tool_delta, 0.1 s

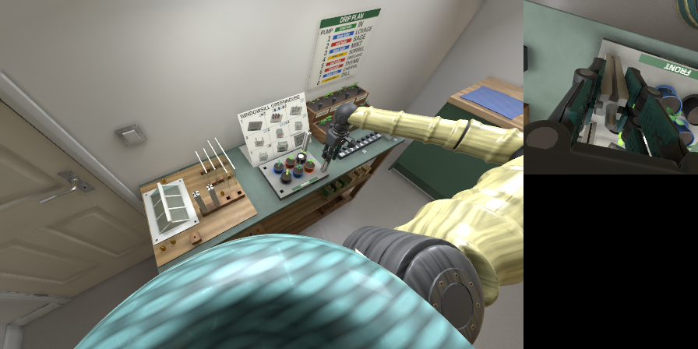R 327 657 607, 1 100 0, -88 1 -48, 23. Base. Head -25 53. Camera 1666, 0 80 60, 100 0 0

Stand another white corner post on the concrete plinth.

R500500509500500500514 B500500500 E501500
